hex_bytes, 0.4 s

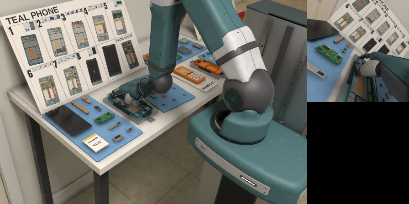R -55 700 938, -12 98 13, -65 -18 74, 0, tips 33 78 95, 28 119 117, 5 40 64. Base. Camera 1507, 4 58 81, 100 -7 0

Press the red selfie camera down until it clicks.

80784674E800800800FFF8008008008047B481B800800800800800800
